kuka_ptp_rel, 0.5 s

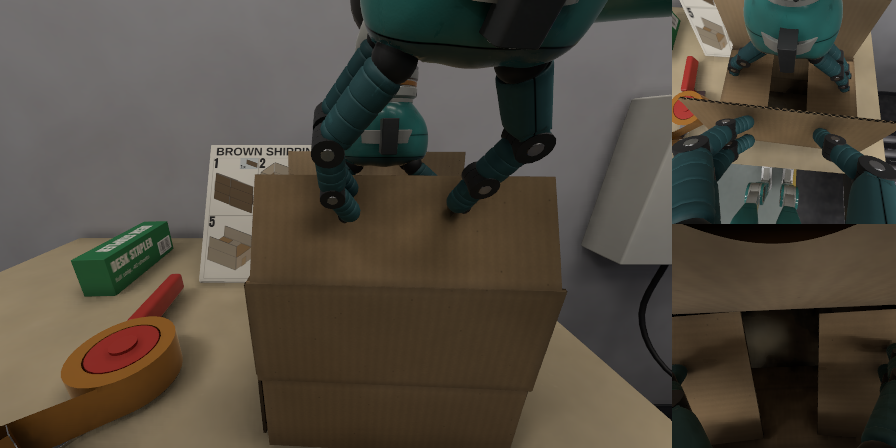R joints 90 37 -70 85 -93 91 -21, 490 -51 177, 2 -1 -100, -4 -100 1, 126, tips 0 -103 125, 12 103 128, -12 101 129. L joints 117 28 -85 116 -102 88 25, 381 -50 257, 51 5 -86, 3 -100 -4, 64, tips 0 41 145, 12 -40 146, -12 -41 147. Torso joints 483. Base. Head 0 20. Camera 200 0 300, 94 0 -34, 0 -100 0

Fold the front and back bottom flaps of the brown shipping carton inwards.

R: PTP_REL {A1 0.00, A2 0.10, A3 0.03, A4 0.07, A5 0.01, A6 -0.01, A7 -0.03}
R: SET_thumb({thumb_x 0.0, thumb_y 0.5, thumb_z 1.0})
R: SET_middle({middle_x 0.0, middle_y 1.1, middle_z 0.0})
L: PTP_REL {A1 -2.00, A2 -2.71, A3 -6.63, A4 2.13, A5 -13.44, A6 -0.55, A7 3.71}
L: GRIP(67.4)
L: SET_thumb({thumb_x 0.0, thumb_y 2.2, thumb_z 0.7})
